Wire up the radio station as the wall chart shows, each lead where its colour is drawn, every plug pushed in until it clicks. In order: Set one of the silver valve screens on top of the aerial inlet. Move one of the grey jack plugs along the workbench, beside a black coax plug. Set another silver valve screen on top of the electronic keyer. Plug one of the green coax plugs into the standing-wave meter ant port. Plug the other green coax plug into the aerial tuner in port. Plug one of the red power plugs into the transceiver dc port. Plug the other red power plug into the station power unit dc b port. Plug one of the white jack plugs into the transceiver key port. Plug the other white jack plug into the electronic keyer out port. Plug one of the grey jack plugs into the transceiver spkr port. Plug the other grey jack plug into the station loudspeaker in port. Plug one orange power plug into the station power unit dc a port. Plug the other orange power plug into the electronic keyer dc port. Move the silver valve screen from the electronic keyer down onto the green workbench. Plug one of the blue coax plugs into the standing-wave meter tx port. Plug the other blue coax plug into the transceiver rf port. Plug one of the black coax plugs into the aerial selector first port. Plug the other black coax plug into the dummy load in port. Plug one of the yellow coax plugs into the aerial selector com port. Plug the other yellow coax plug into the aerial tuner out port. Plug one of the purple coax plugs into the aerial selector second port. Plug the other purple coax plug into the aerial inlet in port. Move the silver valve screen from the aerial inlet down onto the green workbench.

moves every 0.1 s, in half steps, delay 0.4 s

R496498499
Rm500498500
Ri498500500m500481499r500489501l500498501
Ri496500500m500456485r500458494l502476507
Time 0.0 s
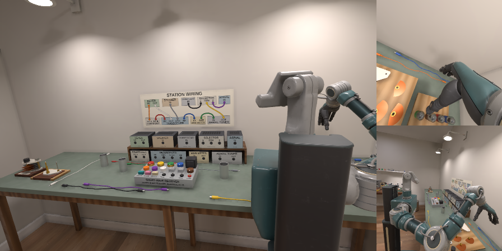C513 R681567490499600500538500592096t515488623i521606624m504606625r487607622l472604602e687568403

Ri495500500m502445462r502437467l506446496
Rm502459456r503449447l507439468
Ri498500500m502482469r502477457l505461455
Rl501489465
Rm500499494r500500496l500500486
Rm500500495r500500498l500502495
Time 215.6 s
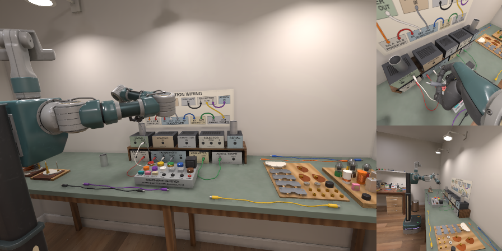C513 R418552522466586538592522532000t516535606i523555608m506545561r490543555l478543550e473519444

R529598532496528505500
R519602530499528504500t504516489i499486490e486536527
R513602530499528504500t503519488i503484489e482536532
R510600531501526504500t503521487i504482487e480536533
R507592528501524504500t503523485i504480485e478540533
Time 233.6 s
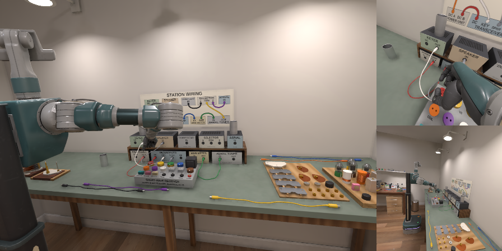C513 R425594513455589503505500600009t517529606i518564608m506543574r490540566l479539559e481529416

hold
R494502498
hold
R497500497
R497498497
hold
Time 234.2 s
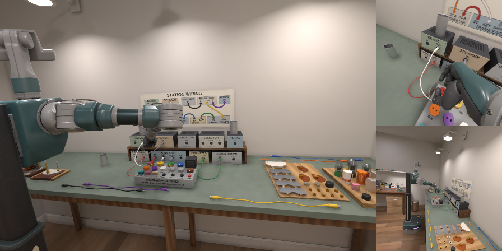C513 R425594513455589502505500600009t517529606i518564608m506543574r490540566l479539559e481529416

B500498500
B500496500
B500492500
B500488500
B500485500
B500482500
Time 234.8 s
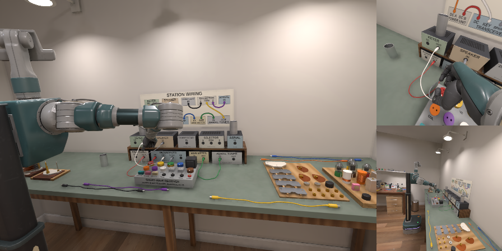C513 R425595513455589502505500600009t517529606i518564608m506543574r490540566l479539559e481529416

B500479500
B500475500
B500472500
B500469500
B500467500
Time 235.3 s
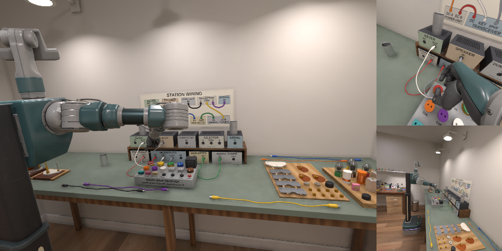C513 R431595512455589502505500600009t517529606i518564608m506543574r490540566l479539559e487529415

B500464500
B500462499
B500459499
B499457500
B499455500
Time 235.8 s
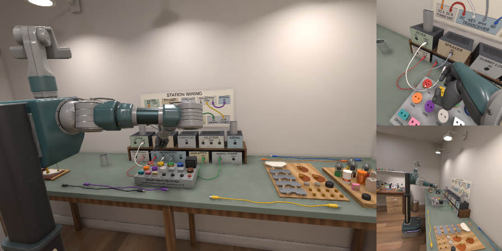C513 R445595509455589502505500600009t517529606i518564608m506543574r490540566l479539559e501529412

B500453500
B500451499
B500449500
B500448500
B500446500
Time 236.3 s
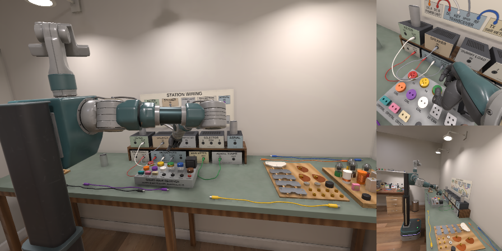C513 R466595504455589502505500600009t517529606i518564608m506543574r490540566l479539559e522529407

B500445500
B500445500
B500445500
B500444500
B499443500
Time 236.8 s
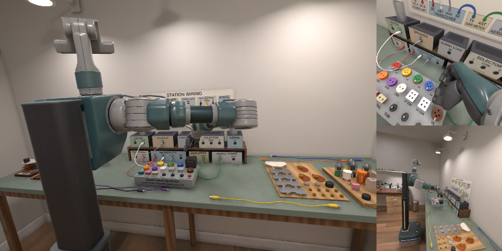C513 R491595499455589502505500600009t517529606i518564608m506543574r490540566l479539559e548529402

B499443500
B500444499
B500444499
B500445500
B500446500
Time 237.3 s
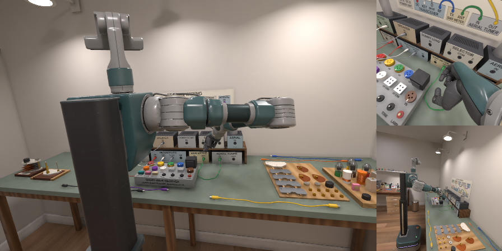C513 R519595493455589502505500600009t517529606i518564608m506543574r490540566l479539559e576529396

B500447500
B500448499
B500449500
B500451500
B500452500
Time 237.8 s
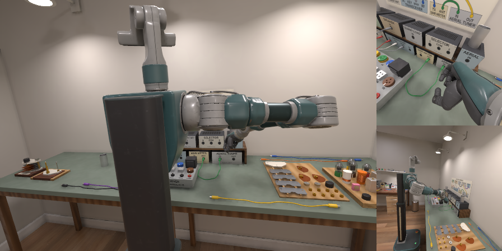C513 R548595487455589502505500600009t517529606i518564608m506543574r490540566l479539559e603530390

B500455500
B500457500
B499459500
B499461500
B500464500
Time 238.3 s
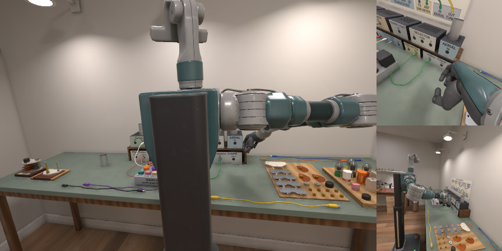C513 R575595481455589502505500600009t517529606i518564608m506543574r490540566l479539559e633529384

B500467500
B500470500
B500473500
B500475500
B500478499
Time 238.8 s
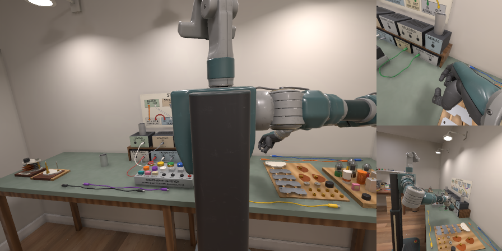C513 R593595477455589502505500600009t517529606i518564608m506543574r490540566l479539559e649529380

B500482500
B500486500
B500489500
B500492500
B500495500
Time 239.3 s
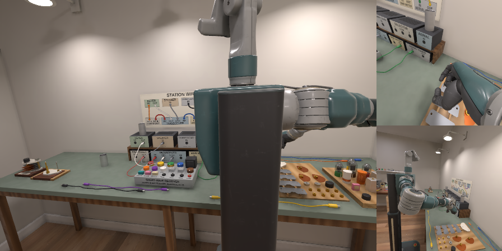C513 R607595475455589502505500600009t517529606i518564608m506543574r490540566l479539559e662530378

B502496500
B511492500
B524483500
B535476500
B537474500
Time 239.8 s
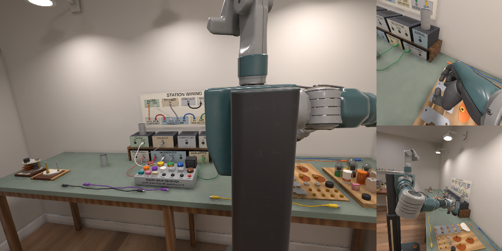C513 R612595474455589502505500600009t517529606i518564608m506543574r490540566l479539559e668530377

B530479500
B515489500
hold
hold
hold
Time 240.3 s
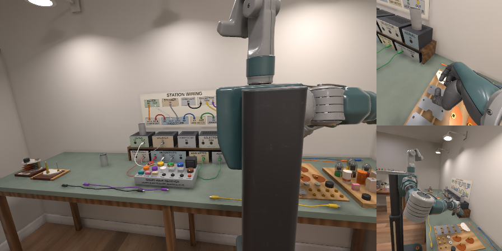C513 R623595484455589502505500600009t517529606i518564608m506543574r490540566l479539559e678530386

hold
hold
hold
hold
hold
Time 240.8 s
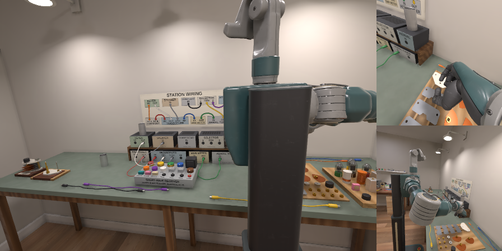C513 R625594486455589503505500600009t517529606i518564608m506543574r490540566l479539559e682529389

hold
hold
R502514530
R506530561
R507544587
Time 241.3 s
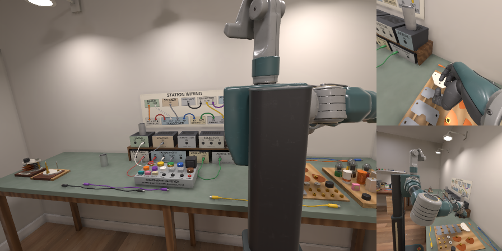C513 R626595487455589502505500600009t517529606i518564608m506543574r490540566l479539559e682529389

R509548594
R512548600
R512548600
R512546600503498499500e454540590
R512548600
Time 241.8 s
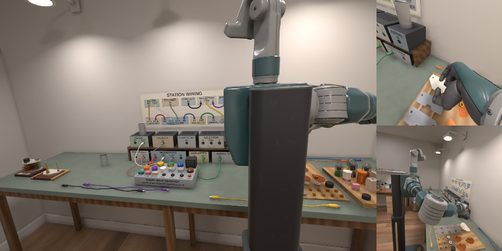C513 R627600497455589502505500600009t517529606i518564608m506543574r490540566l479539559e680533399

R512544598
R511544589
R509534571
R505526551500500500500
R501512526
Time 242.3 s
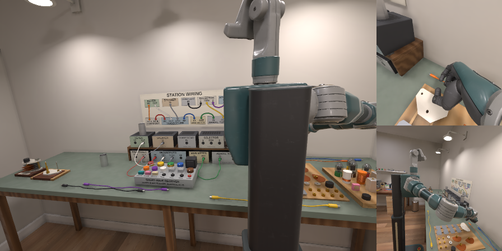C513 R631613523455589502504500600009t517529606i518564608m506543574r490540566l479539559e669543422

hold
hold
hold
hold
hold
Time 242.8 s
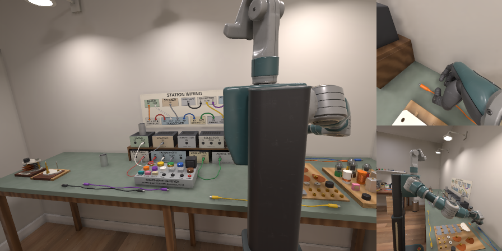C513 R633621540454589501503500600009t517529606i518564608m506543574r490540566l479539559e654553437

R482512498
R469528498
R459542496
R462544499501500498500
R469542498
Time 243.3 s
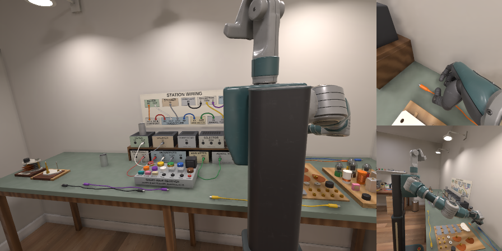C513 R633622540454589502504500600009t517529606i518564608m506543574r490540566l479539559e654553437

R477538498
R486530497
R491522497
R494510498
hold
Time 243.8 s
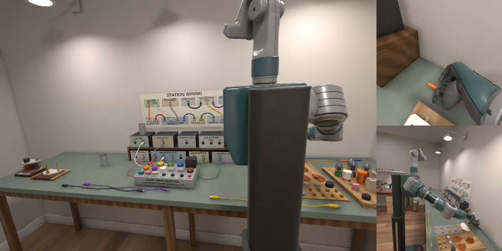C513 R625632540455589501503500600009t517529606i518564608m506543574r490540566l479539559e649558439

R497498497
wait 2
R499498497
R497500497
R497502497
R497502497
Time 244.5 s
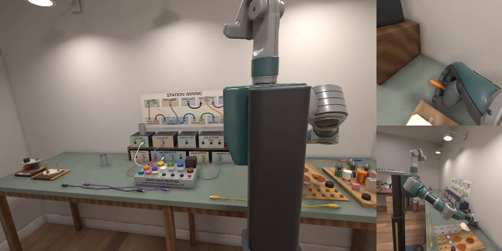C513 R623637540455589502504500600009t517529606i518564608m506543574r490540566l479539559e646561439

hold
R497502497t500502501i500497500
Rt500505501i500495500
Rt500505500i501495500
Ri501495500
Ri501495500
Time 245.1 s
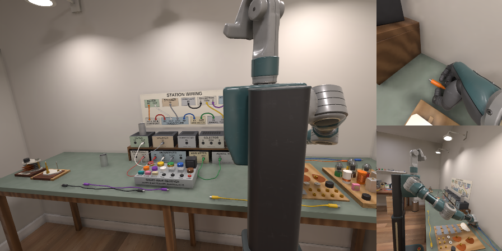C513 R624637540455589502503500600009t517529606i518564608m506543574r490540566l479539559e645562439

Rt500498500i500499500
R497500497t500507496i501492495m500500498r500500498l500500499
Rt502517489i503484488m500500497r500500497l500500497
Rt503524484i505479483m500500497l501500497
Rt503519489i504482488m500500497r500500497l501501497
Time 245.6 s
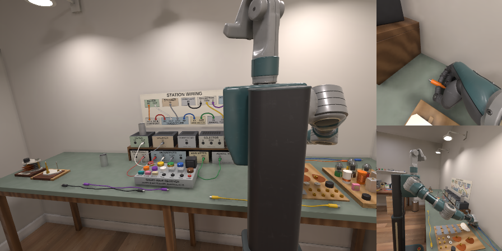C513 R624637540455589502504500600002t518534606i519558608m506543574r490540566l479539559e645562440

Rt502516492i503484491m500500497r500500497l501501497
Rt501511495i502487494m500500497r500500497
Rt501509495i502489494m500500497r500500497l500500498
Rt501511494i502487493m500500497r500500497l500500498
Rt501510495i500489493m500500497l500500498
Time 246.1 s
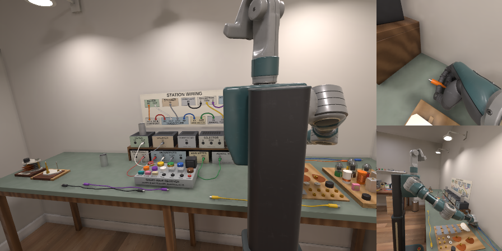C513 R623638540455589502504500600000t518536605i519556607m506543570r490540563l479540556e645562439

Rm500500497r500501497l500501498
Rm500500497
R497488497t502512494i500488493m500501498l500501499
R497468497500502500500r499501499l500501499
R499440497500504500500t502511494i499489493m500501499
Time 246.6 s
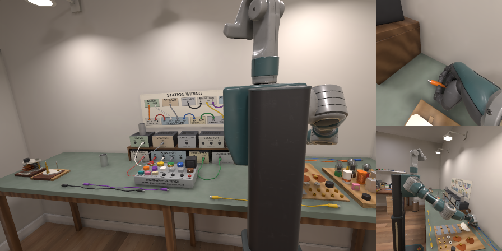C513 R623637540455589502504500600000t518536605i520556607m506544566r490540558l479540552e645562439

R499418497500506500500r500502499
R499402497500510500500t503512493i498488492
R498394495498512499500e546422491
R498388495498514499500t505515491i496487491
R499384497497516501500t505518489i501484489
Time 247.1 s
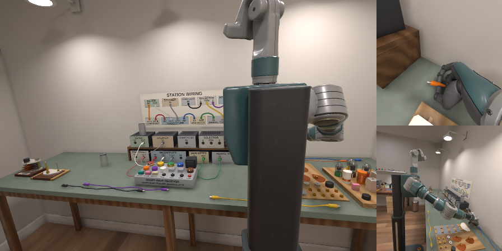C513 R624630540455589502505500600000t517535606i525555607m506545563r490542556l478542551e649558438

R499386497497516501500t505520488i503482488r499500500
R499386496496514501500t505522486i504480486e520436492
R499386496496514501500t504524484i505478484e515438493
R499384496497514501500e512442491
R499384496498514499500t503522485i505479484e509448493
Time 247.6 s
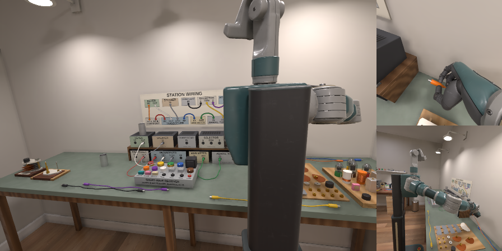C513 R624602540455589506517501599000t518536605i519556607m506545562r490543556l478542550e661539435

R499386496498514499500t502518489i504483488m500501499r500501499e505450493
R499388496497514501500t501514492i503486491m500501498r500501498l500501499e503454492
R501386496499514504500t501510495i502490494e499452497
R502386494500514506500m500499500r500501500e500456494
R502388494501514509500m500500501r500500501l500500501e498456495
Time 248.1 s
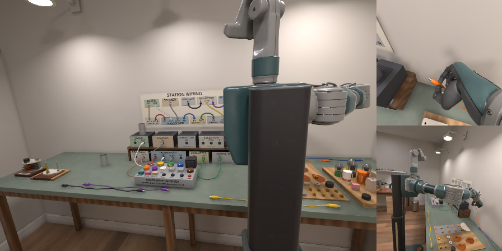C513 R625573539457590510529504596000t520536605i519556608m506545562r490543556l478542550e665523432

R503386492501514509500
R503388492501514509500
R501386492503514510500
R501388492503516510500
R500388489503516510500e491460497
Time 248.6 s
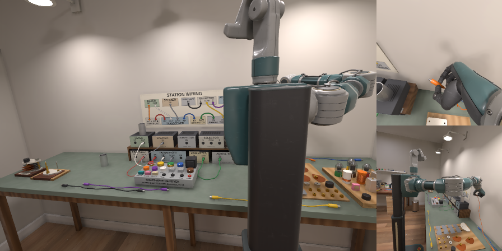C513 R626545539454587515541506591000t519535606i519556608m506545561r490544555l478543550e666511430

R500386489503514510500e486452497
R499386485504514508500
R494388481502514507500
R485394471501514504500
R473400461501516504500
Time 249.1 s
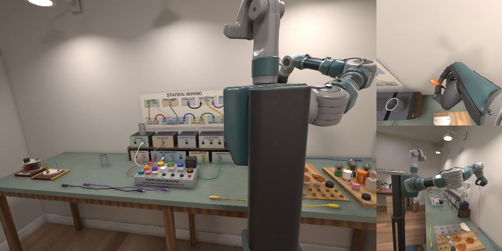C513 R627516538449583524552508585000t519535606i519556608m506546562r490543555l477543550e664501429

R458414445501516503500e490456480
R442436431499514502500e495458471
R433458419499514502500
R426478416499514504500t501512493i503488492m500499501l501499500
R424492416499514504500t501515492i503486491
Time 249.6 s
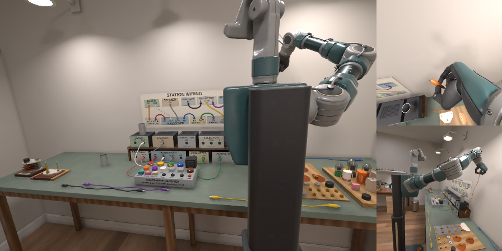C513 R624489531448580531563510577000t519535606i519556608m506546562r490543555l477543550e660489428

R421502417499514502500t502517490i504484489e502480475
R421508417499514502500t502519488i504482487e497476478
R419512416499512502500t503522486i505480484e493476483
R424516422499512504500t503524484i506478482e489476488
R432516429499512504500
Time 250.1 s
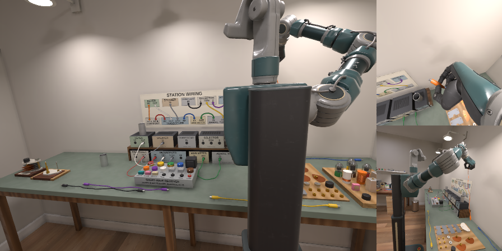C513 R607482511451578538572512569000t519535606i519556608m506545563r490543556l478542550e660481420

R442514441499510502500t503523484
R453510454499508502500
R467508467t502522485i505479483
R483504483t502518489i504482487m500501499r500500499
Rt501514492i503486490m500501498r500501498l500501499
